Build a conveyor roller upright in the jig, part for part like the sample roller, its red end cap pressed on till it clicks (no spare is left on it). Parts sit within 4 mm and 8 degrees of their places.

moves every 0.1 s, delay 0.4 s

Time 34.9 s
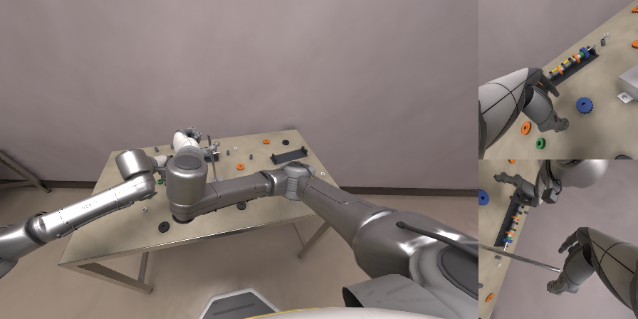C546 R474583354544538581414493550045t512510634i516595635m507547580r489543571e546603327 L432640359508600501512500401036t513485634i516413636m507453581r489456571e368595268

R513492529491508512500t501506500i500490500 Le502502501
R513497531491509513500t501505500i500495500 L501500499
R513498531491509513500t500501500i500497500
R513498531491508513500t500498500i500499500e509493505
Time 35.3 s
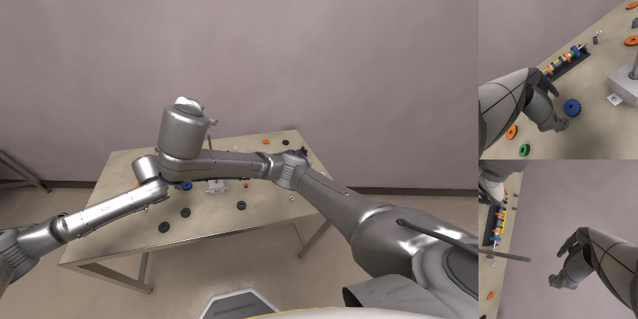C546 R477569363545552573419488558025t514523634i516581635m507547580r489543571e540596330 L439648360509600501511500401036t513485634i516413636m507453581r489456571e374600271

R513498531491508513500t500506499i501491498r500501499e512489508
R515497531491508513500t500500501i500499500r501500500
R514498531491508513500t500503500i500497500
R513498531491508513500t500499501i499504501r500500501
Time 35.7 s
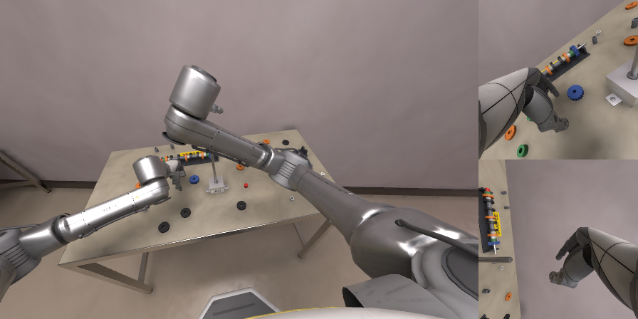C546 R482568376542570558430484570017t515527634i516574635m507547580r489543571e540595330 L439648360509600501511500401036t513485634i516413636m507453581r489456571e374601271

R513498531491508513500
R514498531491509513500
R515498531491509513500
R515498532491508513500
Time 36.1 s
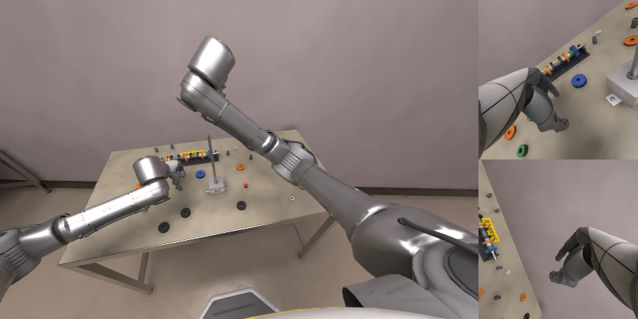C546 R486568388534583543441483579015t515528634i517571635m507547580r490543571e542592333 L439648360509600501511500401036t513485634i516413636m507453581r489456571e374601271

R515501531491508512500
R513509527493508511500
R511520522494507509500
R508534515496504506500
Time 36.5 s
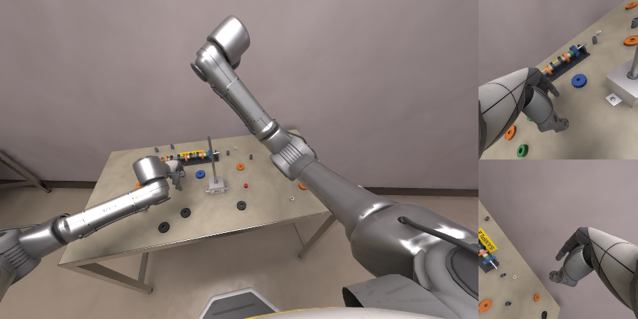C546 R492568403520595523457487589015t515529635i516573635m507547580r489544572e541587334 L439648360509600501511500401036t513485634i516413636m507453581r489456571e374601271

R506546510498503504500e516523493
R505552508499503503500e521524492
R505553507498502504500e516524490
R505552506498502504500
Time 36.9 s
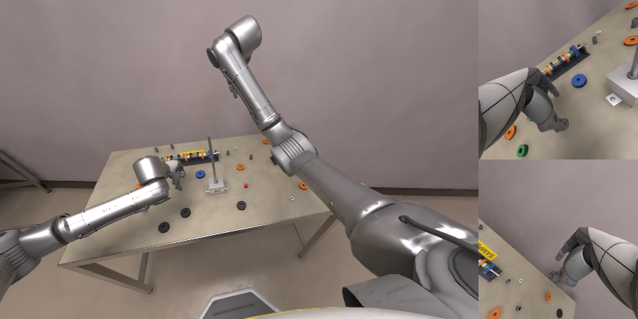C546 R496574413507599510468493595015t515529635i516573635m507547580r489544572e540585335 L439648360509600501511500401036t513485634i516413636m507453581r489456571e374601271

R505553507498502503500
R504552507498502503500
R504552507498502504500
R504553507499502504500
